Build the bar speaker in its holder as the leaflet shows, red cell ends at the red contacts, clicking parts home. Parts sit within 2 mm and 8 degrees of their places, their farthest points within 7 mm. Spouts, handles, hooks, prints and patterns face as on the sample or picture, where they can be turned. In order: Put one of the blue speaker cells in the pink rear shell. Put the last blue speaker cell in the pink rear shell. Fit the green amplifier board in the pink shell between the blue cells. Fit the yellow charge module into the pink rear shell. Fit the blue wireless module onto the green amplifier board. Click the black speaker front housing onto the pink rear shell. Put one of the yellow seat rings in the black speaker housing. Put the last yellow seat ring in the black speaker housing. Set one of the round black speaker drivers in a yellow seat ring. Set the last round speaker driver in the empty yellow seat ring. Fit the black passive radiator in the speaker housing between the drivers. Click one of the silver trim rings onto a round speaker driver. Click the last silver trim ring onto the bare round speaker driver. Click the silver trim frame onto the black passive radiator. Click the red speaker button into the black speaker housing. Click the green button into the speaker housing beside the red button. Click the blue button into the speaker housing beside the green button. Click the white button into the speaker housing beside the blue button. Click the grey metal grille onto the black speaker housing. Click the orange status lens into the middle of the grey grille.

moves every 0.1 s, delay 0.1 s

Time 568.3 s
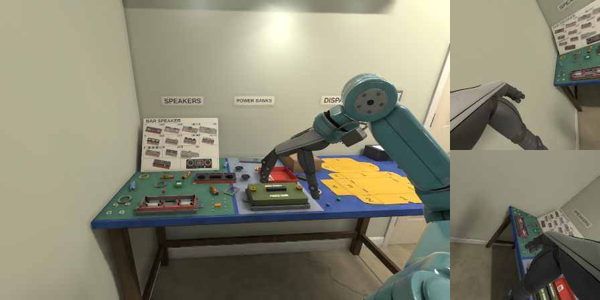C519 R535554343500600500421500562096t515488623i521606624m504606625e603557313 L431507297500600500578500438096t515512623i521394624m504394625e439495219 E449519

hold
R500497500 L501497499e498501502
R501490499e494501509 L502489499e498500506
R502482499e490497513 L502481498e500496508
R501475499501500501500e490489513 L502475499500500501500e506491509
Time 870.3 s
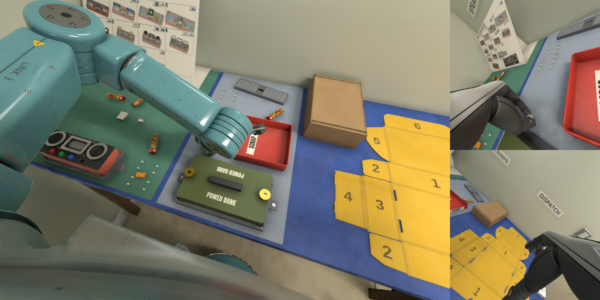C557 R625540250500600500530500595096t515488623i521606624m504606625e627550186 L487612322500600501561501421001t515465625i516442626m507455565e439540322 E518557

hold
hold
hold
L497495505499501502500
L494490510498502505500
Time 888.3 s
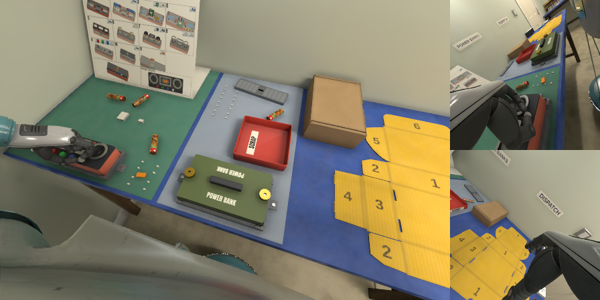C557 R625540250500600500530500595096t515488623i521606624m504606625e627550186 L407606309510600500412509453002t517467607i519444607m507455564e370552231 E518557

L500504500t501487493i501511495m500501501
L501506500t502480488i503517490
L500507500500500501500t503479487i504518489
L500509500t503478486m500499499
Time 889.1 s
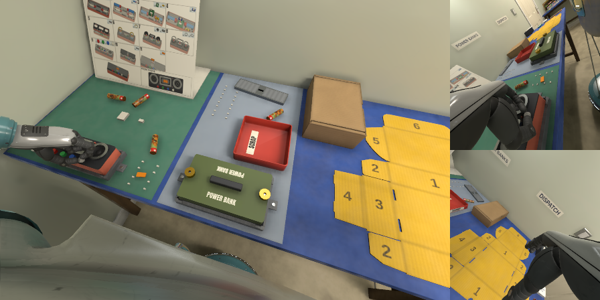C557 R625541250500600500530500595096t515488623i521606624m504606625e627550186 L407606309508600500412508453002t518467607i519445604m507455563e370551231 E518557

L501510500t502482489i500504504
Lt502480489i499502508m500501501
hold
hold
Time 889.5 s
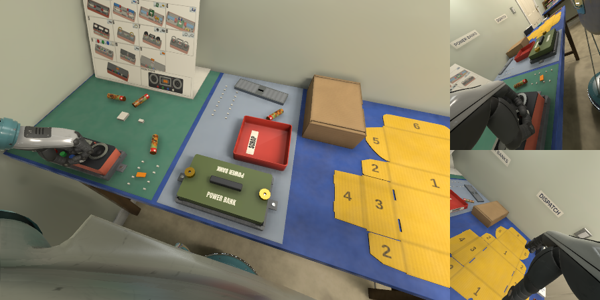C557 R625541250500600500530500595096t515488623i521606624m504606625e627550186 L407608309508600500412507453000t518464607i522460595m507455563e369551231 E518557

Lt503479488i500502505
L501509500i500502503m500500501
L501505500t502484491i499497505m500500502
L500500500500500500500t501495496i497487509m500501507
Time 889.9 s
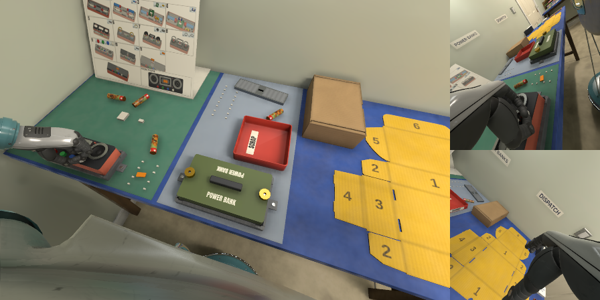C557 R625541250500600500530500595096t515488623i521606624m504606625e627550186 L407607309508600500412507453000t517463608i522461596m507456564e369551231 E518557

L501499500t500503499i496480511m500501505
L501500500t501505499i496479511
L500499500i496479511m500500502
L499499500i496482510
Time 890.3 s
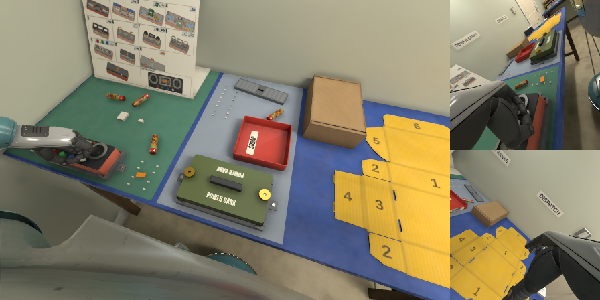C557 R625540250500600500530500595096t515488623i521606624m504606625e627550186 L407606308508600500412507453000t517465607i520449601m507457569e369551231 E518557

L499497501m500500502
L500496501i498491506m500500502
Lm499500503
L500499500i500500501
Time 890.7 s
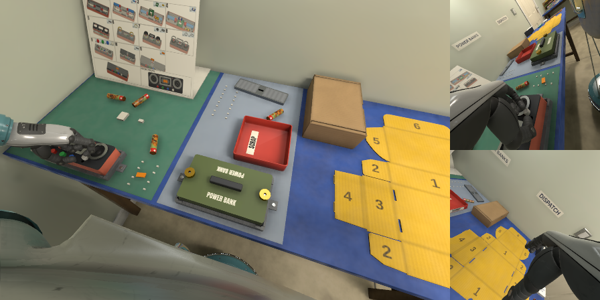C557 R625540250500600500530500595096t515488623i521606624m504606625e627550186 L407604308508600500412507453008t518467607i517433610m507457572e369550230 E518557

Li501507497
Li501508496
Li501506497
L500498500
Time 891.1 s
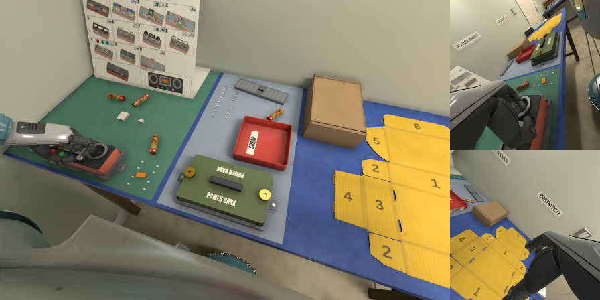C557 R625540250500600500530500595096t515488623i521606624m504606625e627550186 L407604308508600500412507453006t518468607i517436609m506457574e369550230 E518557

L500490500e500501499
L500484500e501503500
L500483500e500500499
L500488500
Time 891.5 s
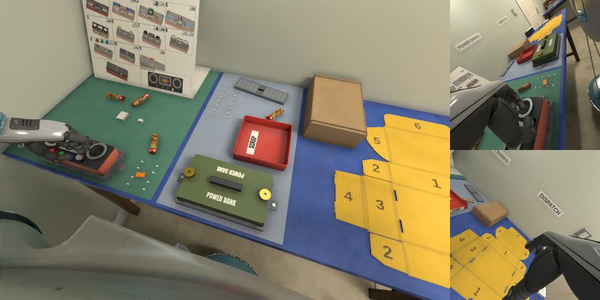C557 R625540250500600500530500595096t515488623i521606624m504606625e627550186 L407600308508600500412507453005t518468607i518438608m506457574e370550230 E518557

L500495500
hold
L500500500
hold
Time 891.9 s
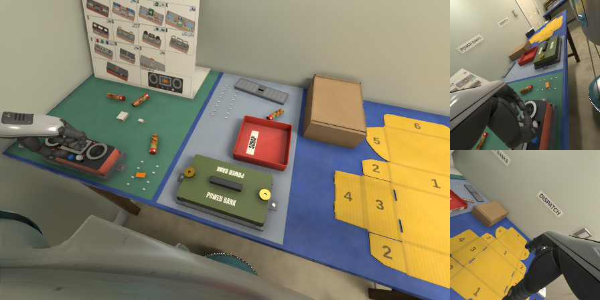C557 R625540250500600500530500595096t515488623i521606624m504606625e627550186 L407597308508600500412507453005t518468607i518438608m506457574e369550230 E518557

hold
Lt500501502i499498504
Lt500511512i497487514
Lt501529518i497470517
Lt500538514i497464511
Lt499533505i501471502
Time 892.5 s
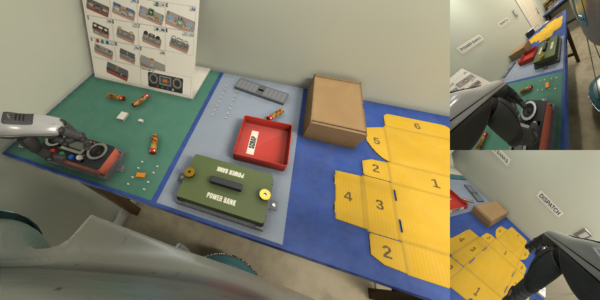C557 R625540250500600500530500595096t515488623i521606624m504606625e627550186 L407597308508600500412507453034t518486623i514416625m506457574e369550230 E518557

Lt497519498
hold
hold
Li500499500
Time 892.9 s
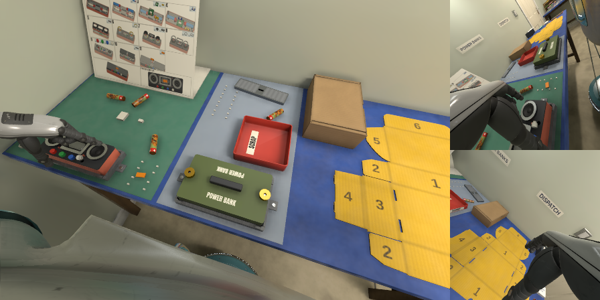C557 R625540250500600500530500595096t515488623i521606624m504606625e627550186 L407597308508600500412507453070t516511623i516395624m506457574e369550230 E518557

L500500500500501500500t499490501i499510501
L500500500500504501500t500485502i500516502
L500501501500507501500t500484501i500511501
L500501501500508501500t500487500i500509500
L500501500500508501500t500489500i500511500
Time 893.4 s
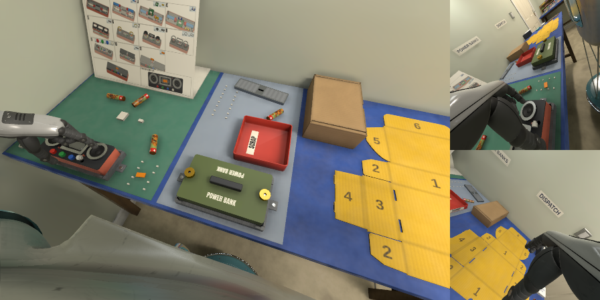C557 R625540250500600500530500595096t515488623i521606624m504606625e627550186 L407597308507600500410506457051t515499625i515408626m506457574e369549231 E518557

L500501500501508501500t500487500i500512500
L500501500501509501500t500488500i500512500
L500500501500509502500t500490500i500512500
L500500501500508502500t500491500i500512500
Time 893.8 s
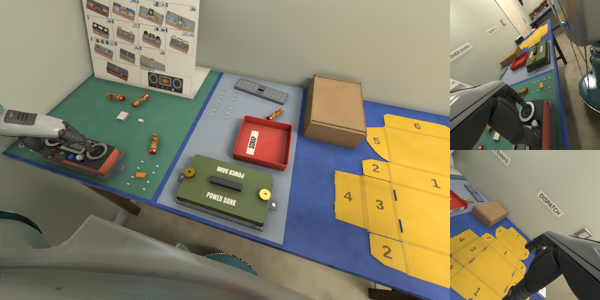C557 R625540250500600500530500595096t515488623i521606624m504606625e627550186 L407597308505600500405505469030t515484625i515421626m506457574e368549235 E518557

L500501500500508501500t500491500i500512500
L500501500500509501500t500490500i500512500
L500501500500509501500t500490500i500506500
L500501501500508502500t500496500i500505500
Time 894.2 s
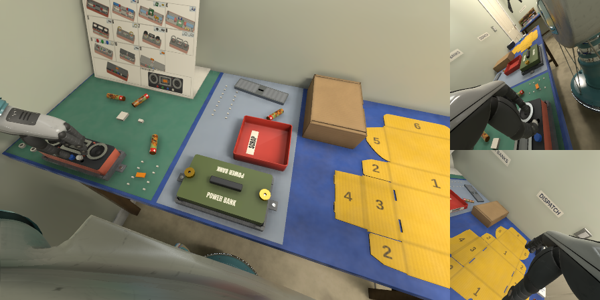C557 R625540250500600500530500595096t515488623i521606624m504606625e627550186 L407598308503600499402503481012t515473625i515435626m506457574e368548239 E518557

L500501500500508502500t500496500e500502509
L500501500501509501500t500497499i500506499
L499501500501509501500t500498500i500501500
L499501500500508501500
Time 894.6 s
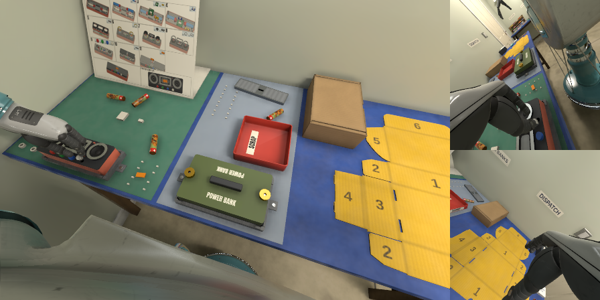C557 R625540250500600500530500595096t515488623i521606624m504606625e627550186 L407598309501600500400501493003t515467625i516440626m506457574e367548242 E518557

L500501501500508502500
L500501501500508502500i500499500
L500501500500509501500
L500501500500509501500
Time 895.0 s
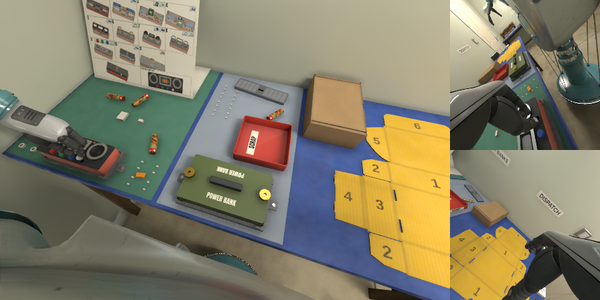C557 R625540250500600500530500595096t515488623i521606624m504606625e627550186 L406598309499600500400499505003t515466625i516440626m506457574e367547246 E518557

L500501500500508501500
L500500500500508502500
L500500500500508502500
L500501500501508501500
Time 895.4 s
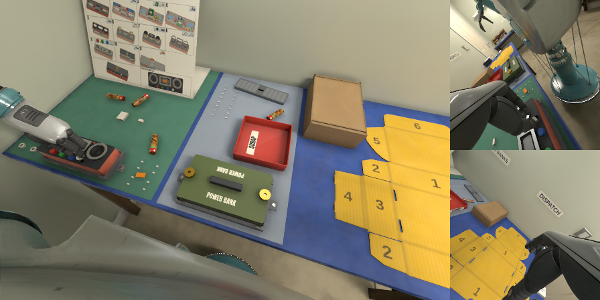C557 R625540250500600500530500595096t515488623i521606624m504606625e627550186 L406599309497600500402497518003t515466625i516440626m506457574e367545249 E518557

L500501500500506501500
L500501500500505501500
L500500501500505501500
L500500500500504500500
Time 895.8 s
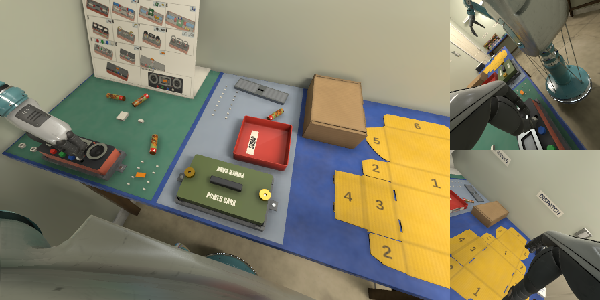C557 R625540250500600500530500595096t515488623i521606624m504606625e627550186 L406599309495600501404495527003t515466625i516440626m506457574e367545252 E518557

L500500500500502500500
hold
hold
L500503500500499500500
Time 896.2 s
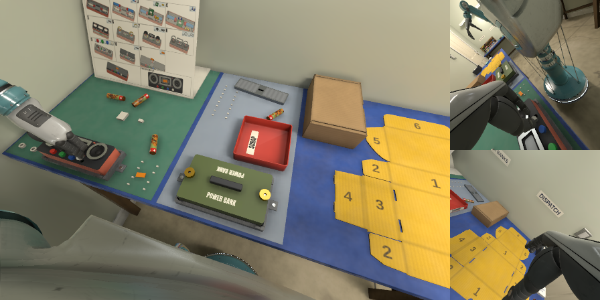C557 R625540250500600500530500595096t515488623i521606624m504606625e627550186 L406599309495600501405495531003t515466625i516440626m506457574e367544253 E518557

L500505501500498500500
L500506500
L500506500
L500505500
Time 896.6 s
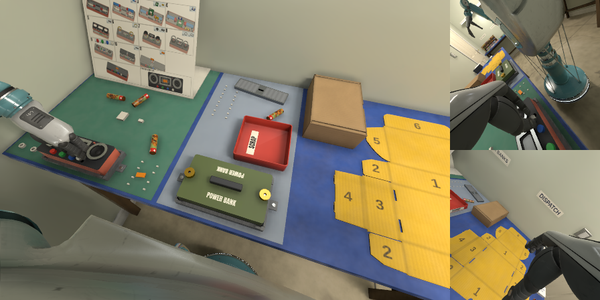C557 R625540250500600500530500595096t515488623i521606624m504606625e627550186 L406601309495600501405495529003t515466625i516440626m506457574e367544252 E518557

L500504500
L500503500
L500503500
hold
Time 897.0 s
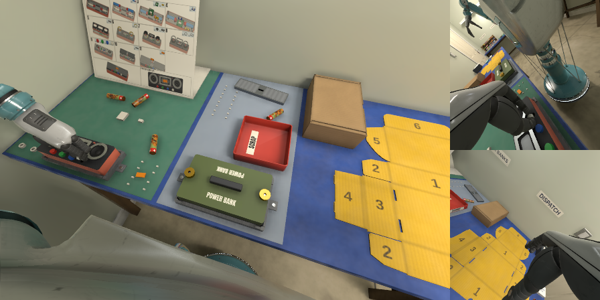C557 R625540250500600500530500595096t515488623i521606624m504606625e627550186 L406602309495600501405495529002t515466625i516440626m506457574e367544253 E518557

hold
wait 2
Lt500500499
hold
Li499499500
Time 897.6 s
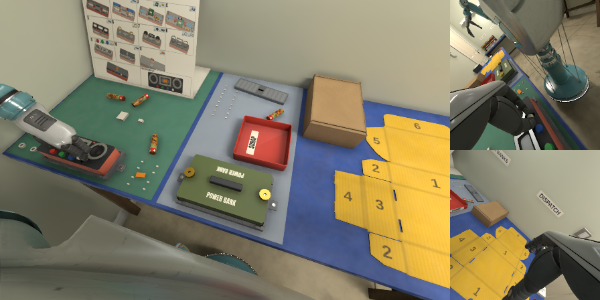C557 R625540250500600500530500595096t515488623i521606624m504606625e627550186 L406602309495600501405495529002t515466625i516440626m506457574e367544253 E518557

hold
hold
hold
Lt500500501
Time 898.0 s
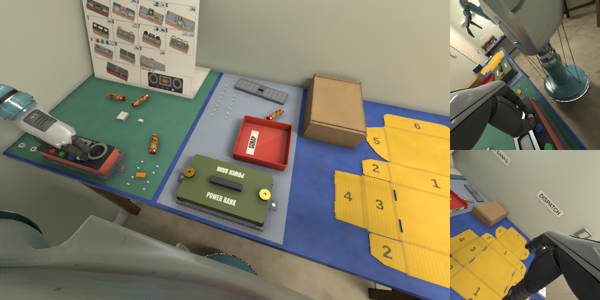C557 R625540250500600500530500595096t515488623i521606624m504606625e627550186 L406602309495600501405495529003t515466624i516440625m506457574e367544253 E518557

hold
hold
hold
hold
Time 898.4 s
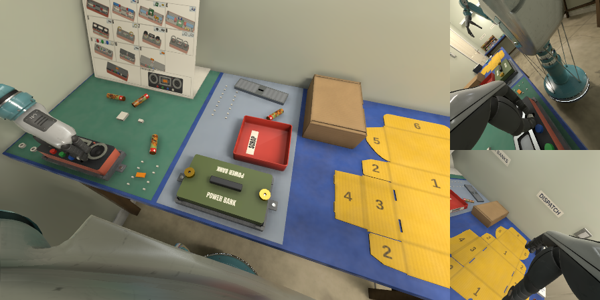C557 R625540250500600500530500595096t515488623i521606624m504606625e627550186 L406602309495600501405495529002t515466625i516440625m506457574e367544253 E518557

hold
Lt500498500i500501500
L499501500t501494499i501505499m500500499
Lt501494498m501500497
Lt500494498i501506498
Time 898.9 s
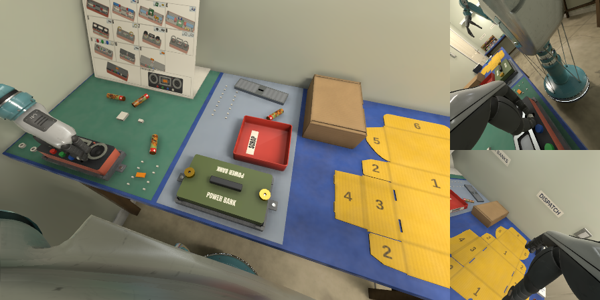C557 R625540250500600500530500595096t515488623i521606624m504606625e627550186 L406602309495600501405495529001t515465625i516441626m506457574e367544253 E518557

Lm500500497
Lm500500497
Lm500500497
L500500500m500500497
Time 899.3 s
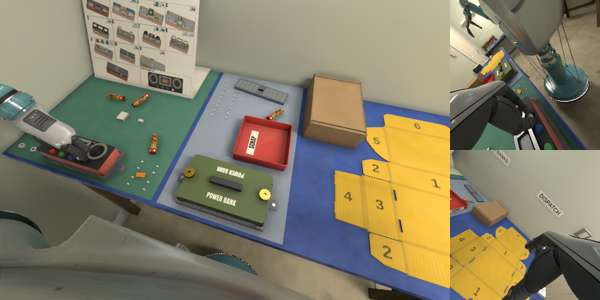C557 R625540250500600500530500595096t515488623i521606624m504606625e627550186 L406602309495600501405495529000t515464624i516441625m506456570e367544253 E518557

hold
L500498501
L500497501
L500495500
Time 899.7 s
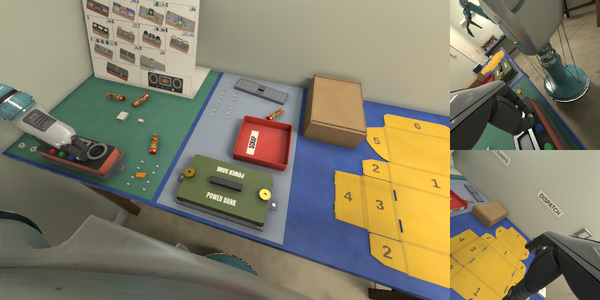C557 R625540250500600500530500595096t515488623i521606624m504606625e627550186 L406602309495600501405495529001t515464624i516441625m506456568e367544253 E518557

L500494500
L500495500
hold
hold
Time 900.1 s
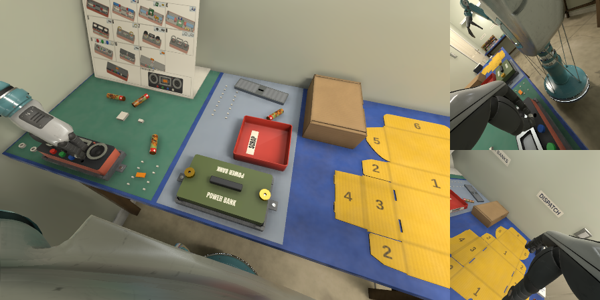C557 R625540250500600500530500595096t515488623i521606624m504606625e627550186 L406600309495600501405495529001t515464624i516441625m506456568e367544252 E518557

hold
L504491504
L509484510500499500500
L520485522500496500500
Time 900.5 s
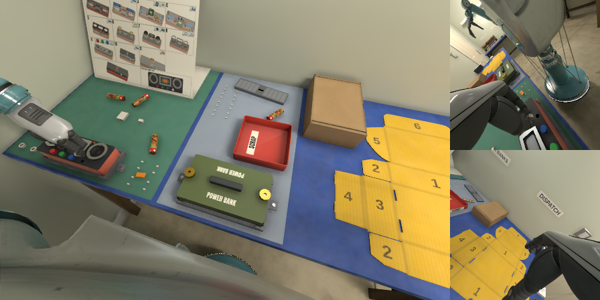C557 R625540250500600500530500595096t515488623i521606624m504606625e627550186 L407598310495600501404495529001t515464624i516441625m506456568e367544253 E518557

L529491532500493500500
L536495539500492500500
L538498541500493500500
L539500542501493500500
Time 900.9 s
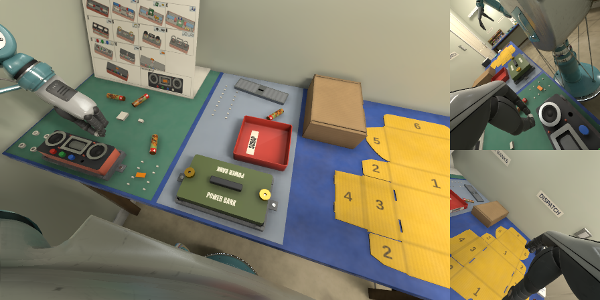C557 R625540250500600500530500595096t515488623i521606624m504606625e627550186 L419594324495600500402495520001t515464624i516441625m506456568e369540266 E518557

L539500542501492500500
L539500542501492500500e523487544
L538501542501492500500e526487541
L537506541501492499500e529490539
